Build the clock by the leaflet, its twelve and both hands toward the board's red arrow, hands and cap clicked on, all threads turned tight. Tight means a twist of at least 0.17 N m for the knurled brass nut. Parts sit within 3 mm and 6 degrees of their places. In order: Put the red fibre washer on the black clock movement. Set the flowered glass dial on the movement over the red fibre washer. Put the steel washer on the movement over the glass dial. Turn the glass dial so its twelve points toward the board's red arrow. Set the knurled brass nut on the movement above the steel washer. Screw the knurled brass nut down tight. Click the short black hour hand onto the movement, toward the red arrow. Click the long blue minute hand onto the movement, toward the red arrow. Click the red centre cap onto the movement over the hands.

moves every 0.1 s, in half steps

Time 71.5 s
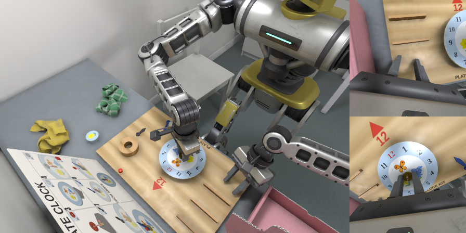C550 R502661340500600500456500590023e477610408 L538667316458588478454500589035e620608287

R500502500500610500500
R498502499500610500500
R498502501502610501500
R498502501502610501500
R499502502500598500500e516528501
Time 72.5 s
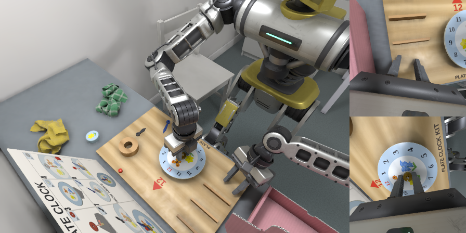C550 R501661340500600500579500561023e482619408 L538667316458588478454500589035e620608287

R501502502500500500515
hold
R500500500
hold
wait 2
R500500500500500500495
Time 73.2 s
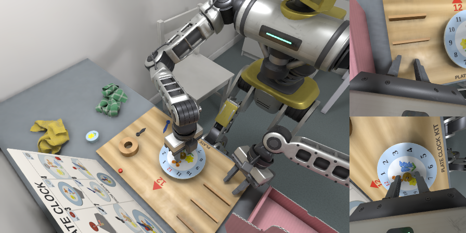C550 R502661340500600500579500561038e481619408 L538667316458588478454500589035e620608287

hold
hold
hold
R500502500500482500500
R500502500500454500500
R500500500500426500500
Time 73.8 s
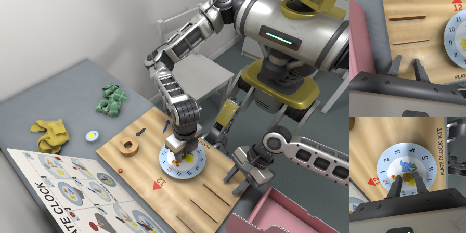C550 R502661340500600500569500572033e481618408 L538667316458588478454500589035e620608287

R501500498501406498500
R501500498500396500500
R500500500500394500500
R500500500500392500500
R500500500500392500500
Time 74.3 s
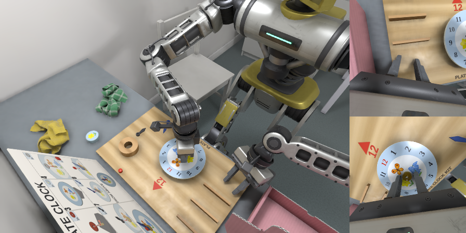C550 R502661340500600500493500600033e478612408 L538667316458588478454500589035e620608287

R500500500500392500500
R500500500500392500500
R498500499500400500500
R498500499500412500500
R500500500500438500500
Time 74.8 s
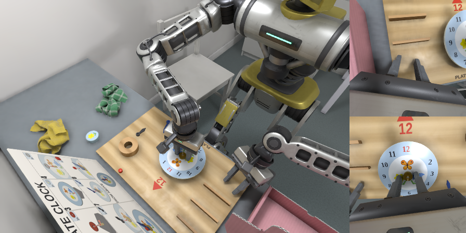C550 R502661340500600500411500546033e475607408 L538667316458588478454500589035e620608287

R501502498500470500500
hold
R500500500
R500500500500502500484
hold
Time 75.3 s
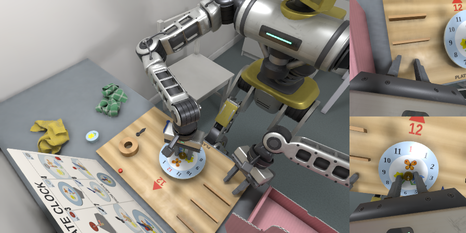C550 R502661340500600500406500534023e475607407 L538667316458588478454500589035e620608287

hold
hold
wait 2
R500500500500530500500
R500500500500562500500
R502500499501588498500
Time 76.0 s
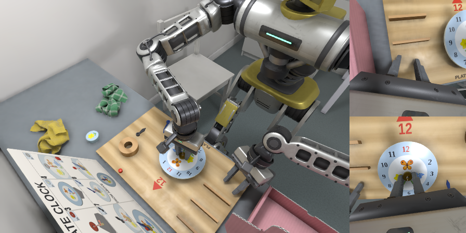C550 R502661340499600500419500559023e476608408 L538667316458588478454500589035e620608287

R502500499501604498500
R501500498500610500504
R501500498500608500500
R500502500500610500500
R498502499500610500500
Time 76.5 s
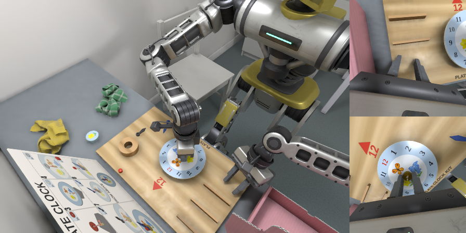C550 R502661340500600500504500600023e478613408 L538667316458588478454500589035e620608287

R498502501500608500500
R498502501500608500500
R499502502502598501500
R501502502502580499500
R501502502502548499500
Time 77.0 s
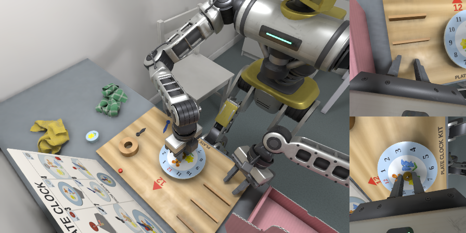C550 R502661340500600499573501568023e481618408 L538667316458588478454500589035e620608287

R501502502500518500500
R501502502500504500500
hold
R500500500500500500504
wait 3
R500500500500500500515
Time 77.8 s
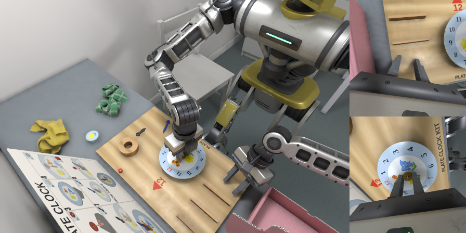C550 R502661340500600499579501562023e481619408 L538667316458588478454500589035e620608287

hold
hold
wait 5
R498502499502500499500
hold
hold
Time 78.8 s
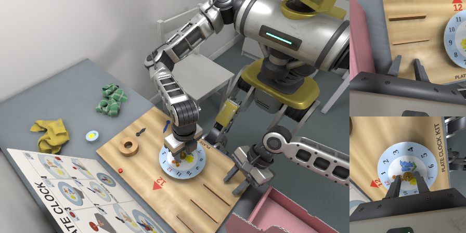C550 R501661340500600500579500562038e481618408 L538667316458588478454500589035e620608287

hold
R500500500500500500478
R499500502
R499502502500508500500
R499502502500516500500
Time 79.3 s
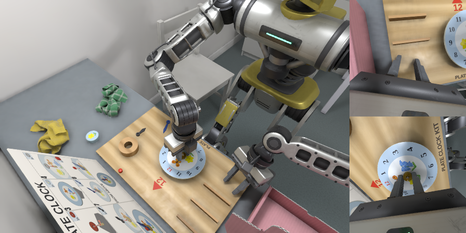C550 R501661340500600500581500559023e481619408 L538667316458588478454500589035e620608287

R499502502500518500500
R499502502500518500493
R500502500502518501500
R500502500502516501500
R500502500500514500500
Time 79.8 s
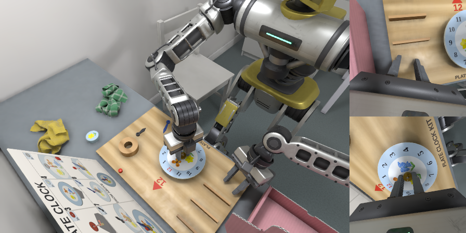C550 R501661340500600500588500548023e482619408 L538667316458588478454500589035e620608287

R500502500501512498500e510516501
R500502500501510498500
R500502500500508500500e513518500
R500502500500508500500e513516500
Re508510500
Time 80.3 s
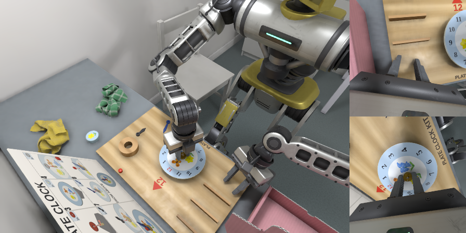C550 R501661340500600500590500543023e484623408 L538667316458588478454500589035e620608287

hold
hold
R500502500500504500513 L501492498
R500498500 L502474499501498496500
R500484500500502500500 L502446494504498495500
R498468499500498500500e500496494 L503426490505496491500
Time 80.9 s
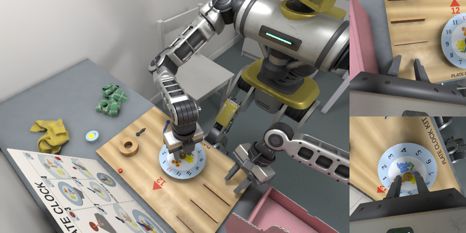C550 R501660340500600500591500542036e484623408 L539661316460589479453500588035e620605286

R493460502500490500500 L505414489505496489500
R487462509500480500500 L508410488508496488500
R480472513500472500500 L508410486508494488500
R475484515500466500492e473474519 L507416485506494487500e488450490
R472490517500462500500e465460525 L505432489505496489500
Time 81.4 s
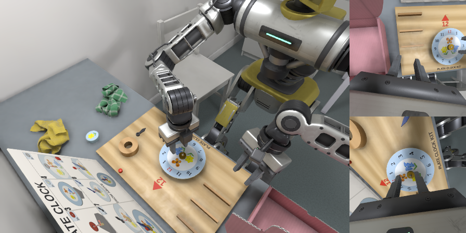C550 R498652342500600500583500556036e481619409 L540640312469594482449500586035e617593283

R471492519500462500500e465458527 L505450491504498493500
R471494519500462500500e467458528 L502474494
R470496518500462500500e474466525 L501492498
R470498518500462500500e482478526
R471498519500462500500
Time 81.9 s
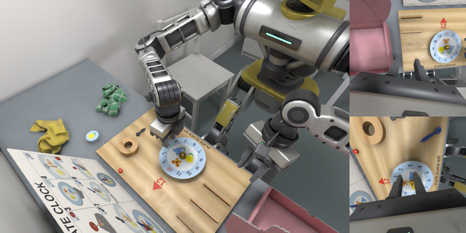C550 R490650347500600500558500581028e473609416 L541631311474595484448500586035e617589283

R471500519500462500500
R470500518500462500500
R470500518500462500500
R470500518500462500500
R471502519500462500500
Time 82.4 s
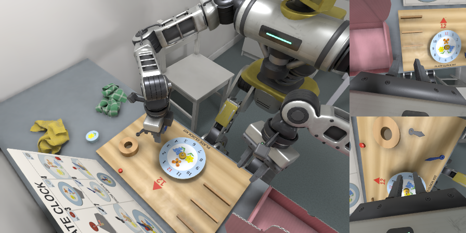C550 R482650352500600500523500597028e470606423 L541631311474595484448500586035e617589283

R471504519500462500500
R471504519500462500500
R470506518500462500500
R470506518500462500500
R471508519500462500500
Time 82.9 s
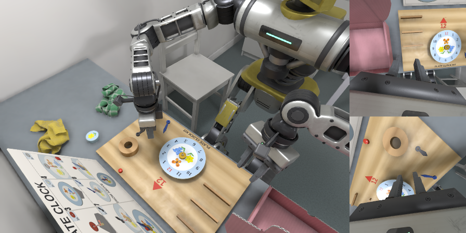C550 R474651357500600500492500600028e469604429 L541631311474595484448500586035e617589283

R472508517500462500500
R472510517500462500500
R472512517500462500500
R471514519500462500500
R474516517500460500500
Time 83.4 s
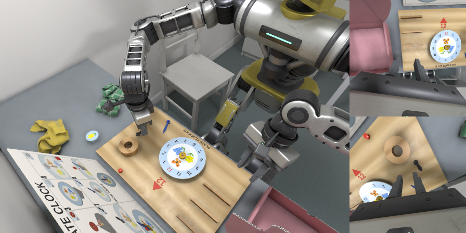C550 R466654362501600500455500589028e468603434 L541631311474595484448500586035e617589283

R476516516499460502500
R477520514499462502500
R480524513500464500500
R485526508500470500500
R490522505500476500500
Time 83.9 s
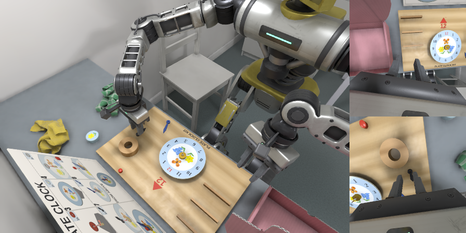C550 R461660365500600500428500569028e468603437 L541631311474595484448500586035e617589283

R494514505500486500500
R498508501
hold
hold
hold
R501510502500502500500
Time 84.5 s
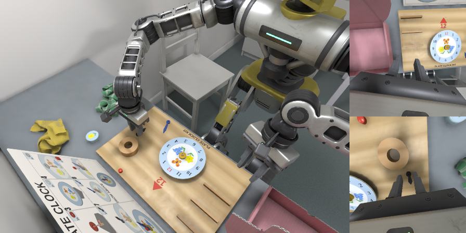C550 R460662366500600500423500564028e468604438 L541631311474595484448500586035e617589283

R501522504
R501528504500502500500
R501524504500502500500
R499518502
R500512500
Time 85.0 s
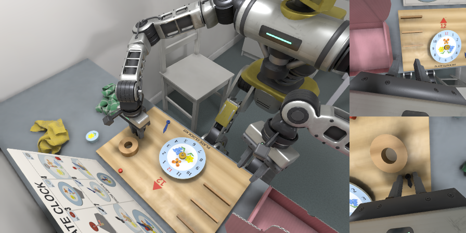C550 R460668367500600500425500566028e469606438 L541631311474595484448500586035e617589283

hold
hold
R500502500500500500472
hold
R500500500
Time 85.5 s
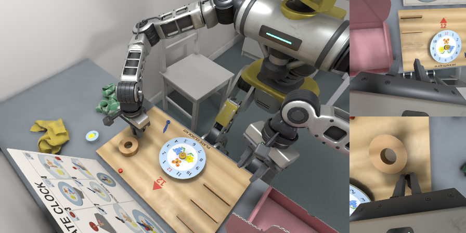C550 R460668367500600500425500566014e469606438 L541631311474595484448500586035e617589283

hold
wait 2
R502492499500494500500
R505482497500488500500
R508478494500478500500
R511480493500468500500
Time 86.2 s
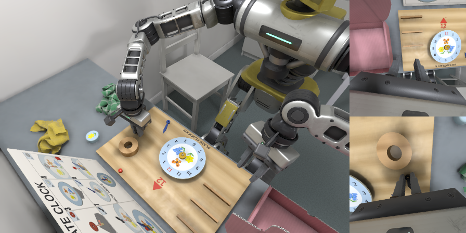C550 R461665366500600500417500556014e468605438 L541631311474595484448500586035e617589283

R513484491500462500500
R513486491500460500500
R516488490500462500500
R516488490500462500500
R518488489500462500500
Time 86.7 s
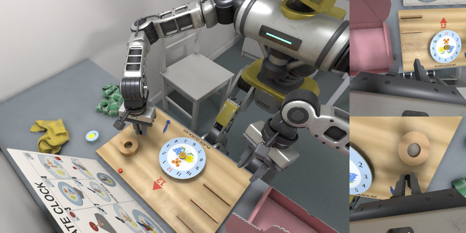C550 R465661364500600500403500523014e468603436 L541631311474595484448500586035e617589283

R518490489500462500500
R518490489500460500500
R516490490500460500500
R516492488500462500500
R518492489501462498500
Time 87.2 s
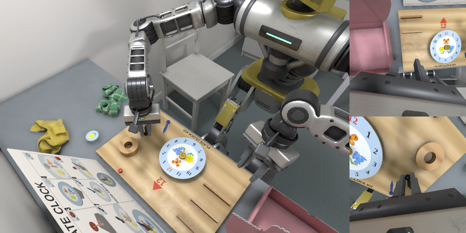C550 R469659361500600500400500491014e468602433 L541631311474595484448500586035e617589283

R518492489501462498500
R518494489500462500500
R518494489500462500500
R518494489500462500500
R518494489500462500500
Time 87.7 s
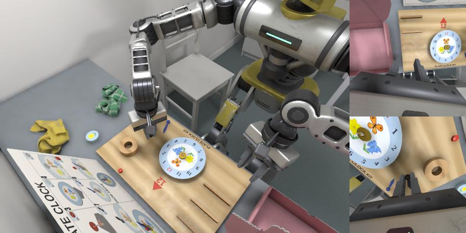C550 R475657357500600500411500453014e468601430 L541631311474595484448500586035e617589283

R518494489500462500500
R518494489500462500500
R518494489500460500500
R518494489500460500500
R518496489500462500500
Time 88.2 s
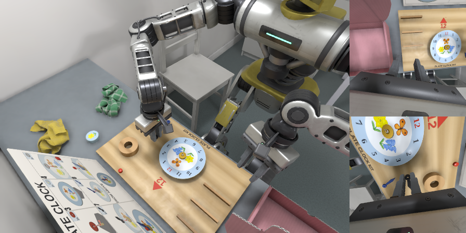C550 R479655354500600500434500425014e468600426 L541631311474595484448500586035e617589283

R518496489500462500500
R519496487500462500500
R519496487500462500500
R518496489500462500500
R518496489500462500500
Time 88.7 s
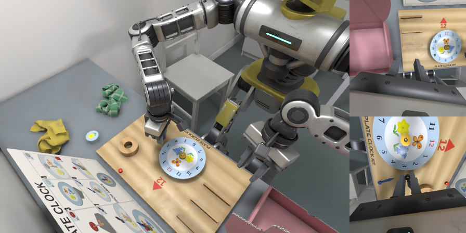C550 R484654351500600500464500407014e468600422 L541631311474595484448500586035e617589283

R518496489500462500500
R518498489500462500500
R518498489500462500500
R519498487500462500500
R519496487501462498500
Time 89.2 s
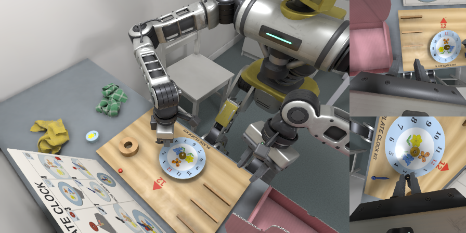C550 R489654348500600500496500400014e469599418 L541631311474595484448500586035e617589283

R519496487501462498500
R518498489500462500500
R520500489500460500500
R520500489500460500500
R518498489500462500500
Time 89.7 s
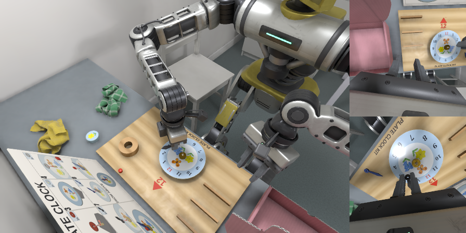C550 R494653345500600500535500406014e470598413 L541631311474595484448500586035e617589283

R519498487498462499500
R519498487498462499500
R518500489500462500500
R518500489500462500500
R518502489500464500500
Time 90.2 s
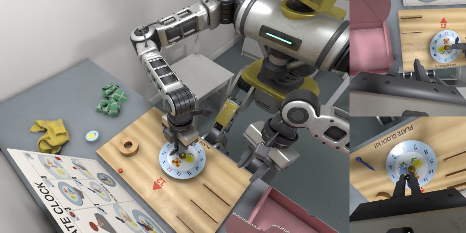C550 R499653342500600500563500422014e472597409 L541631311474595484448500586035e617589283

R518504489500470500500
R516506490500480500500
R508506494500490500500
hold
R499502502
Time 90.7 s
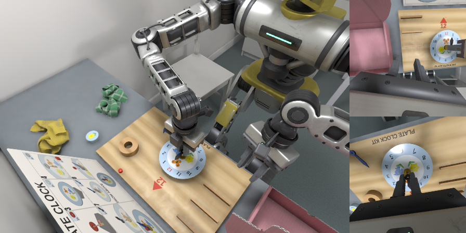C550 R502654340500600500575500434014e473598406 L541631311474595484448500586035e617589283

hold
hold
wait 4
R499502498
R499506498
R500510500
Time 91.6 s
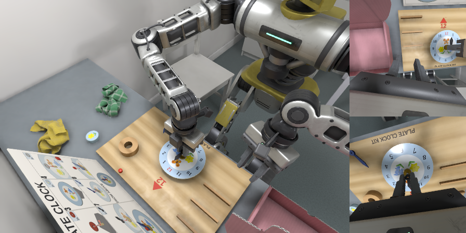C550 R501655340500600500574500433014e473598406 L541631311474595484448500586035e617589283

R500514500
R500514500
R500514500
R500510500
R500506500
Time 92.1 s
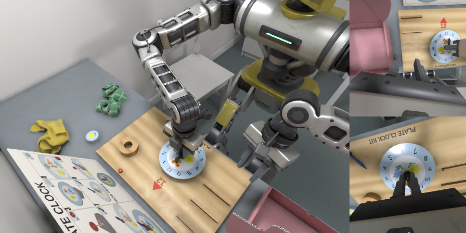C550 R501658340500600500574500433014e473599406 L541631311474595484448500586035e617589283

hold
hold
hold
R499504502
R501504502
R501504504
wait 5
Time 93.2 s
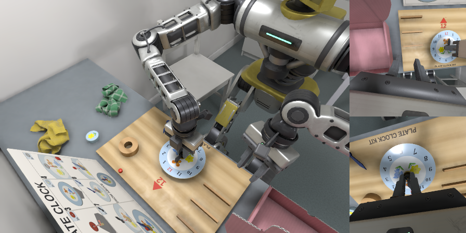C550 R501658341500600500575500433014e473600407 L541631311474595484448500586035e617589283

R500504500
R500506500
R500510500
R500512500
R500514500
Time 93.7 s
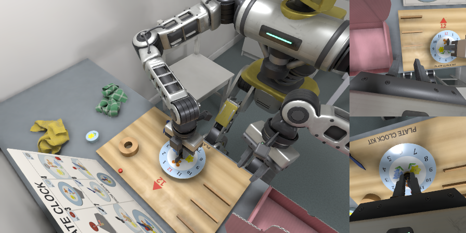C550 R501659340500600500574500433014e473600407 L541631311474595484448500586035e617589283

R500516500
hold
hold
R500508500
R500500500
R500496500
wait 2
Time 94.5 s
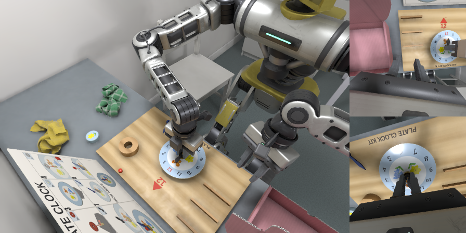C550 R501659340500600500575500433014e473600407 L541631311474595484448500586035e617589283

R500500500
R500502500500500500514
R500502500
hold
hold
R500498500
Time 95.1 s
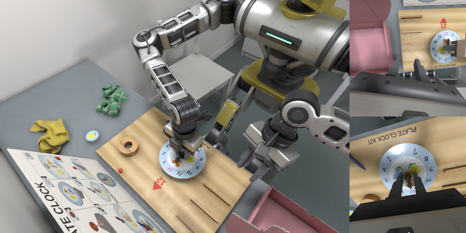C550 R501659340500600500574500433028e473600407 L541631311474595484448500586035e617589283

R499484502
R498466508500498500500
R491452529500492500500
R482450553500484500500
R475464578500478500500
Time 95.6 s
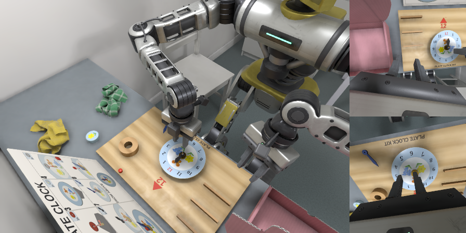C550 R499649348500600500580500440028e470596412 L541631311474595484448500586035e617589283

R470480593500476500500
R467500603500474500500
R467516603502474501500
R469536595502474499500
R473550584502476499500
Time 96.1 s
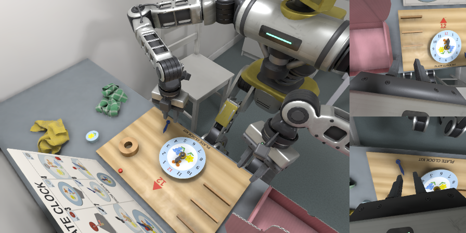C550 R490653374500600500592500460028e465594440 L541631311474595484448500586035e617589283

R479556563500480500500
R488550540500484500500
R495532517
R497514503
R498504499
